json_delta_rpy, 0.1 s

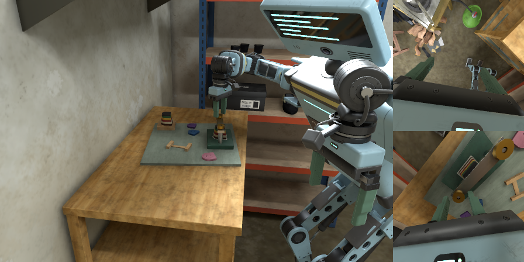R 384 -375 117, 1 0 -100, 79 61 0, 44. L 429 417 244, 0 0 -100, 0 -100 0, 110. Base. Camera 786 801 575, -23 -89 -40, -97 25 0

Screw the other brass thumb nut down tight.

{"right": {"position": {"x": -0.2, "y": 0.1, "z": 18.9}}}
